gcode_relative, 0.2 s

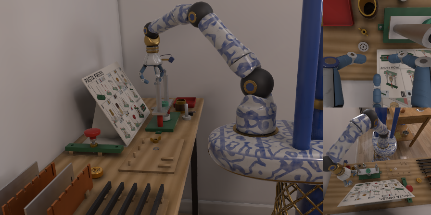R 495 -352 953, 2 -1 -100, 53 85 0, 52, tips 0 -34 135, 30 17 135, -29 17 135. Base. Camera 207 1108 1273, 17 -94 -29, -99 -16 -5

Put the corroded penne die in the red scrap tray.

G91 G1 X-4.2 Y31.7 Z35.2 A0.0 B0.0 C0.0 S51.6
